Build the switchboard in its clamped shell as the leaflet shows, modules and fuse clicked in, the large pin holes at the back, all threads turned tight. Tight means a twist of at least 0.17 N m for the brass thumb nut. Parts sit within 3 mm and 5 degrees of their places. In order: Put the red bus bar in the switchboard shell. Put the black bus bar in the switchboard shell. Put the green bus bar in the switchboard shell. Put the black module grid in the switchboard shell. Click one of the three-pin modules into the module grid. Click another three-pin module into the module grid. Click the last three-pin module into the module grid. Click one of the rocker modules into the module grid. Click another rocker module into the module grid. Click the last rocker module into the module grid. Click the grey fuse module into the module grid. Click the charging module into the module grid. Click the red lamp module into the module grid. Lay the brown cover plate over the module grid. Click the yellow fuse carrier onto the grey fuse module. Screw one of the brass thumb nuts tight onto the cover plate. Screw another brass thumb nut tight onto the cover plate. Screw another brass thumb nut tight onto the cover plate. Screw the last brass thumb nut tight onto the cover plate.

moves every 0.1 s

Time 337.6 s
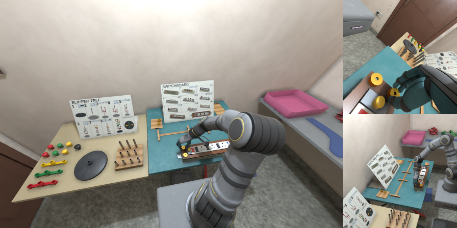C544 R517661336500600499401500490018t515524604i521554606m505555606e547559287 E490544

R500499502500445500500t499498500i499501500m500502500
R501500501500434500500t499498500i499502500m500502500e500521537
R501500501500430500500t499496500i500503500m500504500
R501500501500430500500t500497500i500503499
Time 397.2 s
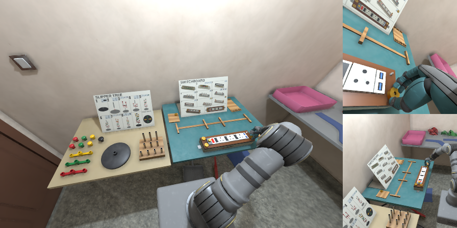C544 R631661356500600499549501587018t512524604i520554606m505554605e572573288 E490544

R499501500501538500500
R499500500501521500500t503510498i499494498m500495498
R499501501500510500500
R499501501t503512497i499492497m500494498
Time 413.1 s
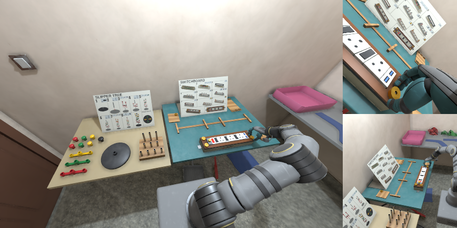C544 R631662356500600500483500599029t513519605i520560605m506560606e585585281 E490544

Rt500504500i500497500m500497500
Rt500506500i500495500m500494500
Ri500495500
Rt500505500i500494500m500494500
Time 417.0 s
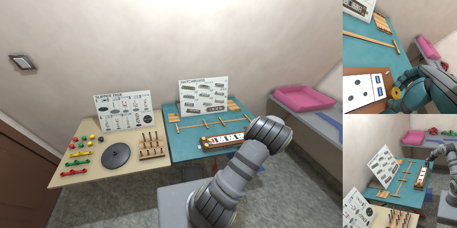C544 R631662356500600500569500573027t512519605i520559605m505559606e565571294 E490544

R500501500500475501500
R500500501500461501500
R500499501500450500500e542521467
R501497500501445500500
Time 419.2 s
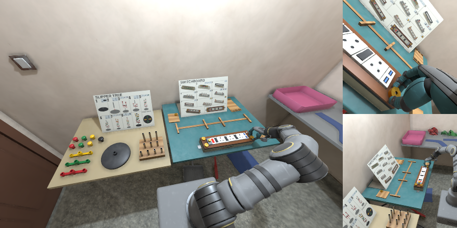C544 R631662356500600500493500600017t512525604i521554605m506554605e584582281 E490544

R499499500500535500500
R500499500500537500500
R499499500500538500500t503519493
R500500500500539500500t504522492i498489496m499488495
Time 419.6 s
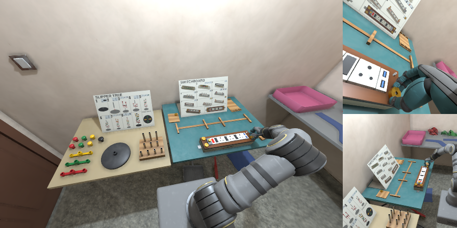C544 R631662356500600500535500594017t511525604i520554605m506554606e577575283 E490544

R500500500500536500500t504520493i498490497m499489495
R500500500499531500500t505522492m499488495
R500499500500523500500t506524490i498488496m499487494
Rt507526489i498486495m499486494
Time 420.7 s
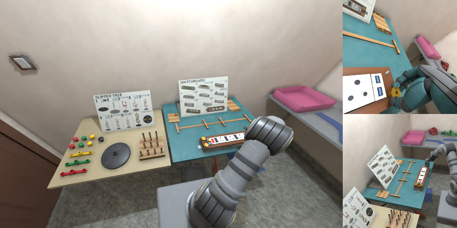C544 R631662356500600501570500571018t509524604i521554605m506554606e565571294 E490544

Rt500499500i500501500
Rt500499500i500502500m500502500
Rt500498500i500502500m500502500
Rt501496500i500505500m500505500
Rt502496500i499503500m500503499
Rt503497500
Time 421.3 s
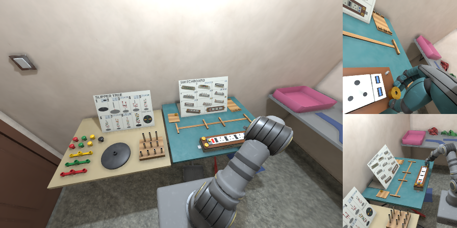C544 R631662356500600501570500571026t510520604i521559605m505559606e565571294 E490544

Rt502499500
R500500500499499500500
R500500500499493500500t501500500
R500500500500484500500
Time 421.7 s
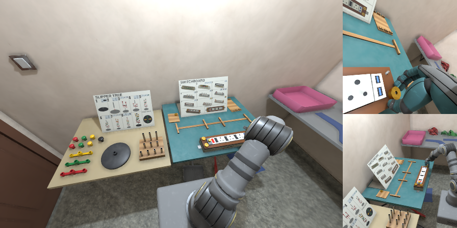C544 R631662356500600500569500573028t512519604i520559605m505559605e565571294 E490544

R499501500500469500500
R500500501500457500500
R501498501501449500500
R501497501502448500500
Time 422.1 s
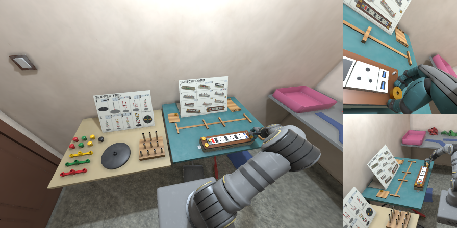C544 R631662356500600499532501595028t513519604i520559605m505559605e577575284 E490544

R501497500502455500500
R500498499501466500500
R500499499500480500500
hold
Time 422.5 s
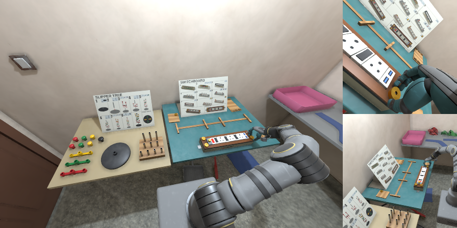C544 R631662356500600500488500599028t513519604i520559605m505559605e585584281 E490544

hold
Rt500502500i500497500m500498500
Rt500505500i500494500m500496500
Rm500496500
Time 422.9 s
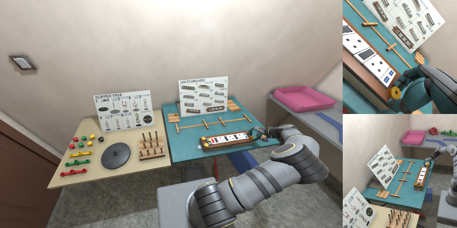C544 R631662356500600500486500599024t513521604i520557606m505558605e585584281 E490544

Rt500504500i500494500m500496500
Rt500504500i499500499m500495500
Rt501505499i499495499m500498499
Rt502515495i498490497m500494497
Rt503523491i498486495m499490495
R499500500500501500500t502518494i498488497m499492497
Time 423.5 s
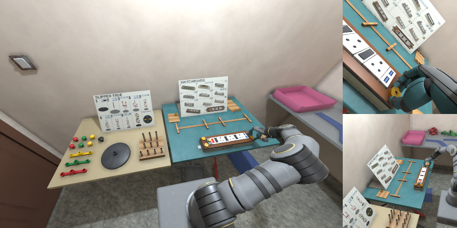C544 R631662356500600500486500599017t513525604i520554606m505554605e585584281 E490544

R499500501500508500500t502518494i498487496m499491497
R499500501500517500500
R500500501500530500500i498488496
R499500501500540500500
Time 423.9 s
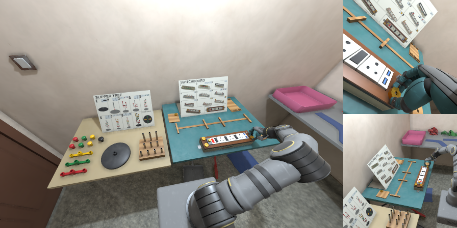C544 R631662356500600500509500600016t510525604i521553605m505554605e583581281 E490544

R500500501500547500500
R500500500500548500500t507521492i497488496m500491496
R500500500500542500500t509524491i497487496m500489496
R500500500500533499500t510526489i497486495m500487494
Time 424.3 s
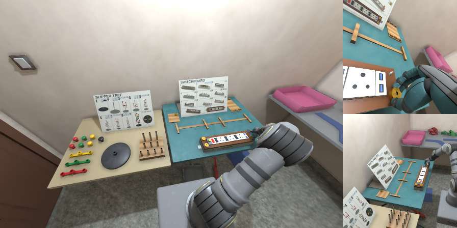C544 R631662356499600500558500582016t507525604i520552605m505554605e572572287 E490544

R501499500500521499500t511526489
hold
Rt513526489
hold
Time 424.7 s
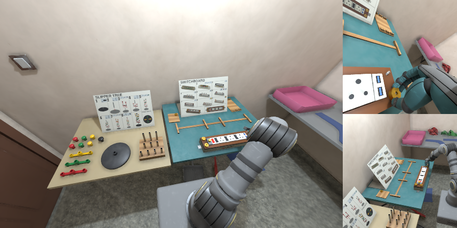C544 R631662356500600500568500574015t507526603i521552605m506554605e566571292 E490544

hold
Rt510520493i497489496m499490496
Rt504507499i499496499m500496499
Rt500499500i500501500m500501500
Rt500499500m500501500
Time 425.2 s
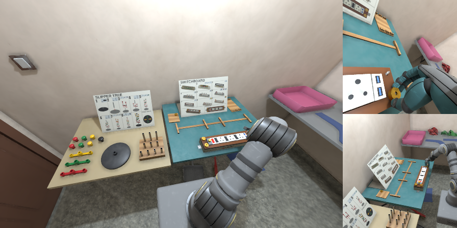C544 R631662356500600500568500573018t507524604i521553606m506555605e566571293 E490544

Rt500499500i500502500m500502500
Rt500498500i500502500m500502500
Rt501495500i500506500m500505500
Rt504496500i499506499m500504500
Rt505497500i499504499m500501500
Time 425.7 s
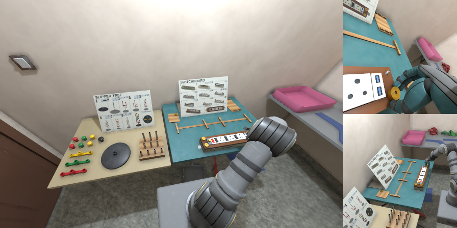C544 R631662356500600500568500573027t508520604i521558606m506560605e566571293 E490544

Rt504500501i499501500
R499500500500498500500
R499501500500488500500t502501500
R499501500500475500500t501500500
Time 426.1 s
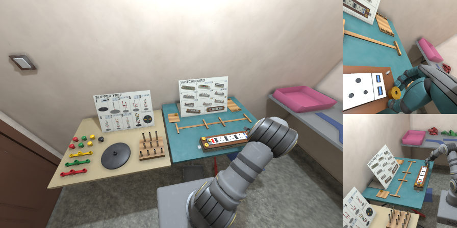C544 R631662356500600500565500576028t512520605i520560606m506559605e567571291 E490544

R500500501500457501500
R501498501500444500500e545528467
R502497500501444500500
R501497500502453500500t500503500i500496500m500497500
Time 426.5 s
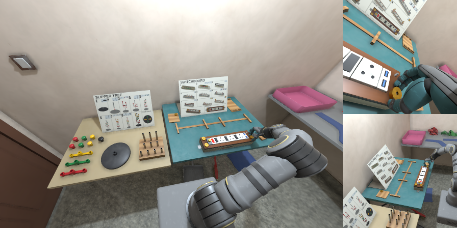C544 R631662356500600499515501599028t512519604i520559606m506559605e580578282 E490544

R500498499502470500500t500505500i500494500m500495500
Ri500494500m500495500
R500500500t500505500i500494500m500495500
Rt501500500i500497500m500499500
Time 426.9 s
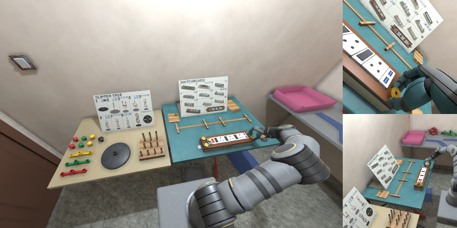C544 R631662356500600501489499599020t512523605i520554606m506555606e585583280 E490544

Rt501510497i499494498m499495498
Rt502521492i498490496m499490495
Rt503528488i497486494m499486493
R500500500500501500500t501520493i498490496m500490496
R500499501500508500500t501517494m500491496
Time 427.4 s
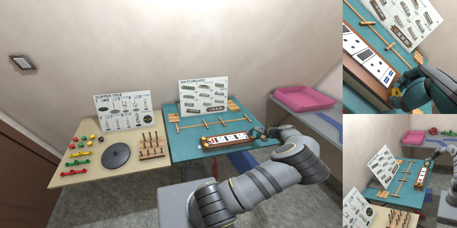C544 R631662356500600501489499599016t513525604i520553605m505554605e585583280 E490544

R500499501499518500500t501520493i498489497m499490496
R500499501499531500500
R500499501500541500500
R501500500500547500500t504524491i498489496m500488495
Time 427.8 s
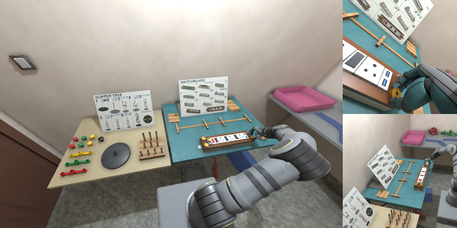C544 R631662356500600500519500598016t509525604i520551605m505555605e580577281 E490544

R501500500500548500500t507526489i498489495m500486494
R501500499500542500500t510526490
R502499499500534499500
R502499499500521499500t514525490m499485493
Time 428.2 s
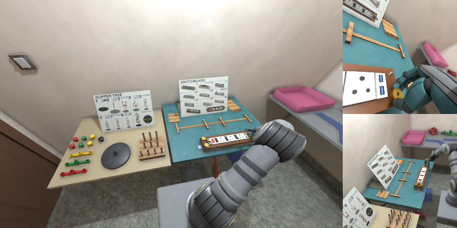C544 R630662356499600500564500577014t504526603i520550604m506555605e568571291 E490544

hold
R503499498t516525490
hold
Rt517525489m498484493
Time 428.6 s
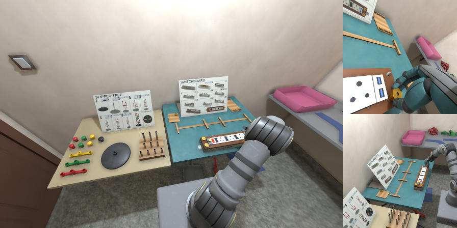C544 R630662356500600500570500572014t504526603i521550604m507555605e565571293 E490544

hold
R502499498500501500500t509513496i498495498m499492497
Rt499500500i500499500m501500500
Rt499499500i500501500m501501500
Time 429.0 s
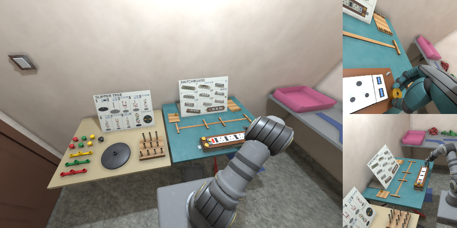C544 R630662356500600501570500571016t505525603i521551604m506556605e565571293 E490544

Rt499499500i500501500m501501500
Rt500498500i499501500m500502500
R500500500t500497500i499501499m500503500
Rt503494501i499505500m499505500
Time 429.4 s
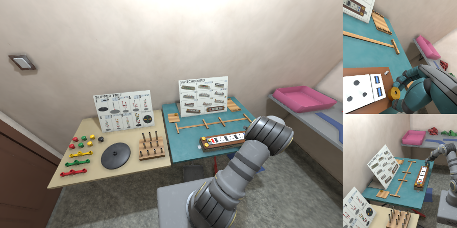C544 R631662356500600501571500571021t504523603i521554605m507558605e565571294 E490544

Rt505495501i499507500m499502500
Rt506497501
Rt505499500i499503500
hold
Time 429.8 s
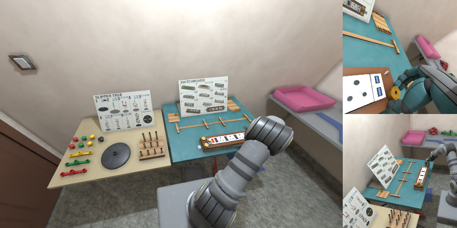C544 R631662356500600500571500571030t510519604i520561605m506560605e565571294 E490544

Rt502500500i500499500
R498493501
R497481501500499500500
R489474504500497500500t501499500i500501500m500501500
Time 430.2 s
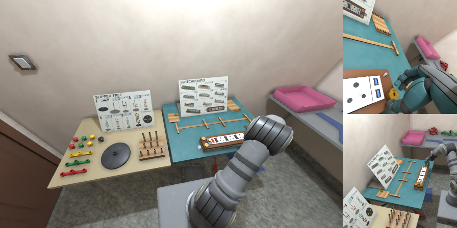C544 R630658356500600501570500571029t512519604i520560605m506560605e564570293 E490544

R478474508500493500500
R462481514500488500500
R446489520499484500500
R434494524499480500500
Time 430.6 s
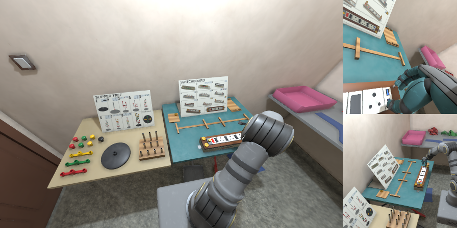C544 R617652361500600500559500580031t513518604i520561605m506561605e558565290 E490544

R428497526500478500500
R426498527500477500500
R425498527500477501500
R425498528500477501500
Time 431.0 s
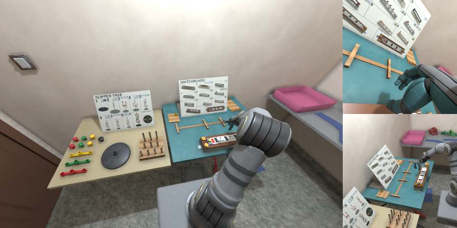C544 R592652370500600500536500593031t513518604i520561605m506561605e552561288 E490544

R425498527500477501500
R425498527500477500500
R425497527500477500500
R425497527500477500500
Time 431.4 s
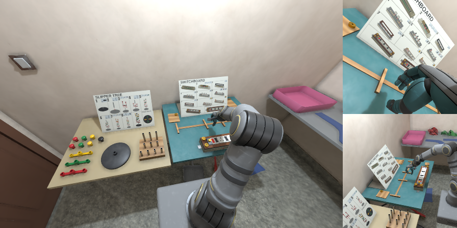C544 R566651379500600500509500600031t513518604i520561605m506561605e548560289 E490544

R426498527500477501500
R426498527500478501500
R425498527500478501500
R425498527500477500500
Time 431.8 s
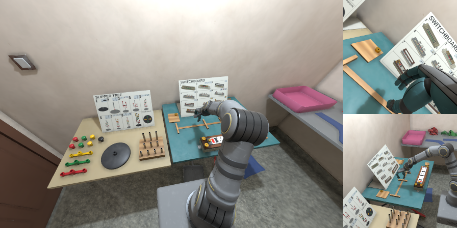C544 R541650388500600500483500599031t513518604i520561605m506561605e545562295 E490544

R425498527500477500500
R426498528500477500500
R426499528500477501500
R434505535500480501500
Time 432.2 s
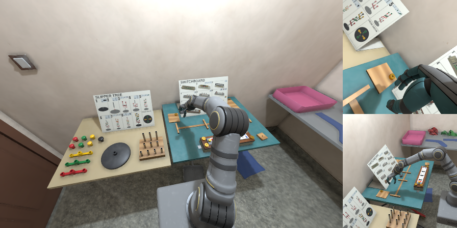C544 R515650397500600499457501590031t513518604i520561605m506561605e540568304 E490544

R450515545501485501500
R472525554501492500500
R492533557501498500500
R503534547501501500500
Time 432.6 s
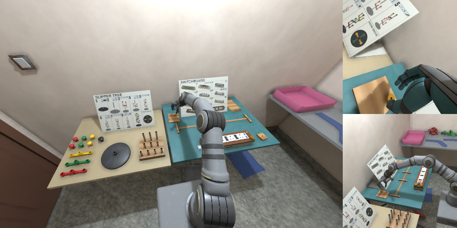C544 R505658414500600499448501585031t513518604i520561605m506561605e535585318 E490544

R507532531501502500500
R505524516
hold
hold
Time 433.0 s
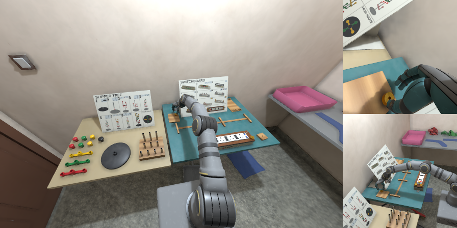C544 R506665420500600500449500586031t513518604i520561605m506561605e533598324 E490544

hold
hold
R501500500
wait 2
R501500500
R502500499
hold
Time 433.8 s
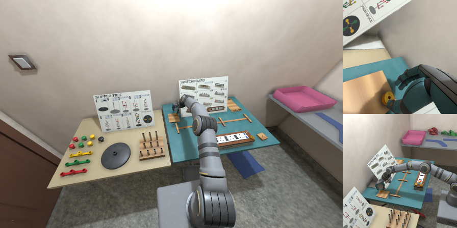C544 R507666420500600500449500586031t513518604i520561605m506561605e534598324 E490544

hold
hold
R501506500t500501500i500499500m500499500
R502513500500501500500t500504500m499497499
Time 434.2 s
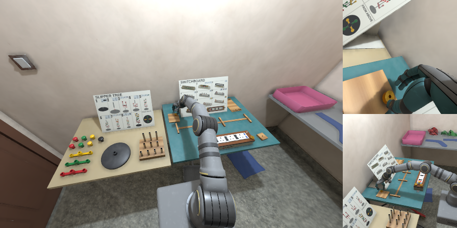C544 R507667420500600500449500586031t513518604i520561605m506561605e534598324 E490544

R502517500t500501500m500499500
R502515500t500503499i500499500m500498499
R501510500t500501500m500498500
Rt500504500i500496500m500495500
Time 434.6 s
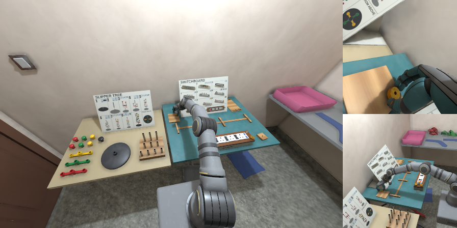C544 R508672420500600500450500587026t513521604i520560605m505558605e534601325 E490544

Rt500503501
Ri500496500m500496500
Rt500499500i500496500m500495500
Ri500496500m500501500
Rt500501500i500500501m500499500
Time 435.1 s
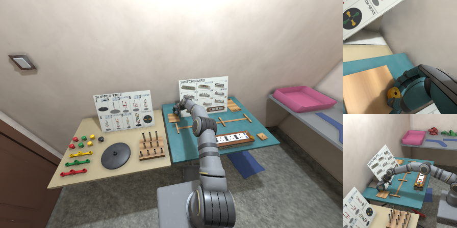C544 R507672420500600500450500587021t513521605i520555605m506554606e534601325 E490544

Rt500508499i499500500m500499499
Rt501513497i499498499m500495498
R500497500t500509498m500496499
R499487500i500496499
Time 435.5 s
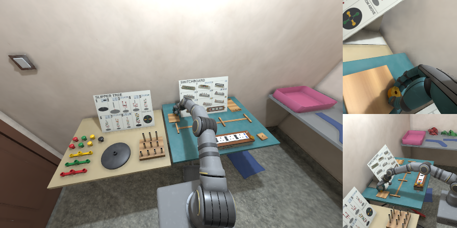C544 R507672420500600500450500587019t513524604i520556605m506554605e534601325 E490544

R497475499t500508498i500495498m499495498
R495466495500502500500
R494462490500503500500t501508498
R493460483500506500500i499496499
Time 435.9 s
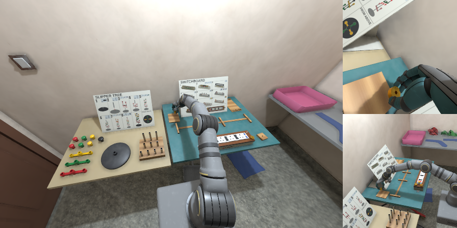C544 R506662419500600500452500588018t512524604i520555605m505554605e533594323 E490544

R493460476500508500500
R493460471500510500500
R494461468500511500500t501509497i499495499
R495461468500511500500t501511497i499494499m500495498
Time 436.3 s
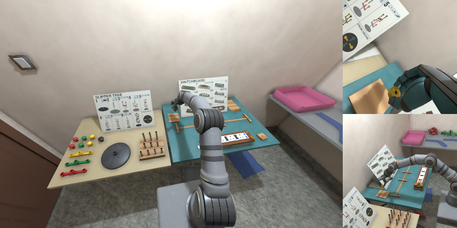C544 R504649410500600501461499592018t513525604i520556605m505554605e531578314 E490544

R496461467499511500500t501512497m500494498
R500462466499511500500i499493498
R506464466499511500500
R517469467499510500500t501512496
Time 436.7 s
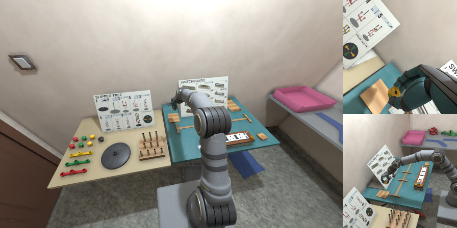C544 R503636399500600501474499596017t513525604i520555605m505553605e528565301 E490544

R527476469499509500500
R539485473499507500500
R548493476
R559502481499502500500
